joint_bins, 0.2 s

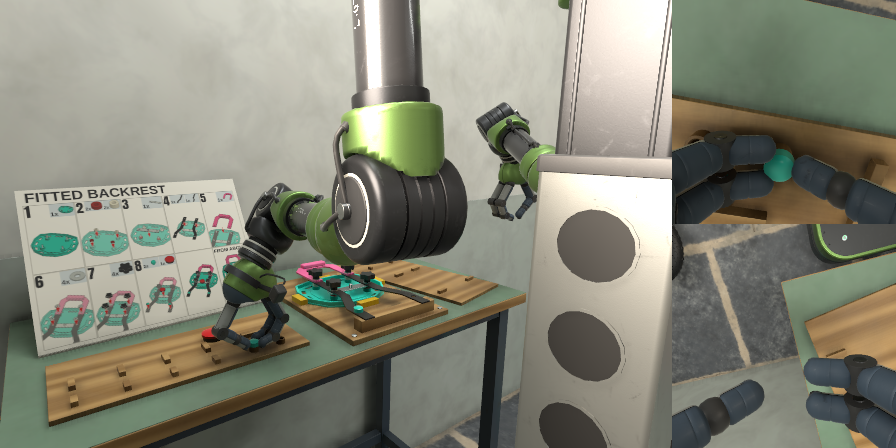R joints 29 -15 128 -37 -95 -120, 307 -425 168, 0 0 -100, 15 99 0, 23, tips 0 -20 129, 12 20 131, -12 20 131. L joints -10 -16 104 -39 -98 -76, 340 245 15, 0 0 -100, -10 99 0, 9, tips 0 13 129, 12 -13 130, -12 -13 130. Torso joints 741. Base. Camera -286 511 355, 81 -56 -19, -57 -82 0

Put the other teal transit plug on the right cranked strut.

128 128 128 128 128 128 47 128 128 128 128 128 128 128 128 128 128 128 128 128 128 128 0 128 128 128 128 128 128 128 128 128 128 128 128 128
